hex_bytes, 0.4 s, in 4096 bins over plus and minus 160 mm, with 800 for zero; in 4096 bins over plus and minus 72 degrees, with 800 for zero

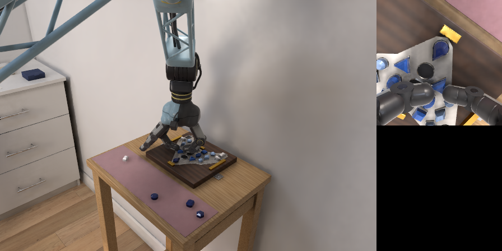R -7 537 819, 1 100 0, -97 0 26, 9, tips 0 -18 158, 30 116 164, 0 14 160, -30 116 164. Camera 1449, 2 48 88, 100 -3 0

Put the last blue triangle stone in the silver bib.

7FD800811800800800EB18007E180D8007C382F80082E809800800800
